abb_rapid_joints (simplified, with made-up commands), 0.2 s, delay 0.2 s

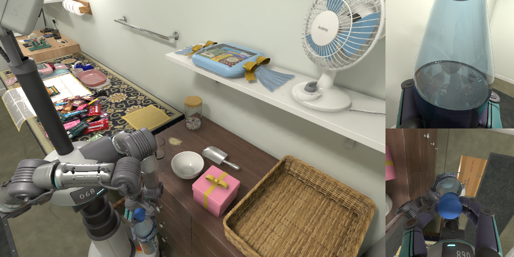R joints 140 -16 50 54 -21 -88 125, 325 69 239, 1 0 -100, 24 -97 0, 25, tips 0 -19 96, 8 18 96, -8 17 97. L joints 131 -6 1 136 138 -95 -91, 340 53 143, 68 -73 0, -73 -68 0, 30, tips 0 22 94, 8 -20 95, -8 -20 95. Torso joints 227. Camera 665 -44 807, -56 54 -63, 69 72 0
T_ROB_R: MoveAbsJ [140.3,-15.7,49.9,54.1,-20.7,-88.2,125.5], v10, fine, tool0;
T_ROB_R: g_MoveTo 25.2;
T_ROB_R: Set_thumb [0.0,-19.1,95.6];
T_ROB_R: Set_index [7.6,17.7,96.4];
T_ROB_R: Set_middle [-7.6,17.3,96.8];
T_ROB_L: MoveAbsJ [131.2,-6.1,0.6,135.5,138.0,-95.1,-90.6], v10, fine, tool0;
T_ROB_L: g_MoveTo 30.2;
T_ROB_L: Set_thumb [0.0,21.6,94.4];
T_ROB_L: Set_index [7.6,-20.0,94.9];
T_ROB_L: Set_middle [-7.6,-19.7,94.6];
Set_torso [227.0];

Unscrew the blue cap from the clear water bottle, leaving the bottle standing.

T_ROB_R: MoveAbsJ [138.1,-13.8,55.4,54.2,-26.7,-89.5,108.0], v150, fine, tool0;
T_ROB_R: g_MoveTo 10.5;
T_ROB_R: Set_thumb [0.0,0.9,87.6];
T_ROB_R: Set_index [7.6,2.7,91.4];
T_ROB_R: Set_middle [-7.6,2.1,90.8];
T_ROB_L: MoveAbsJ [131.7,-6.1,0.6,135.8,138.1,-94.9,-90.4], v10, fine, tool0;
T_ROB_L: g_MoveTo 15.4;
T_ROB_L: Set_thumb [0.0,-5.0,84.0];
T_ROB_L: Set_index [7.6,4.4,84.9];
T_ROB_L: Set_middle [-7.6,3.8,85.6];
Set_torso [226.0];
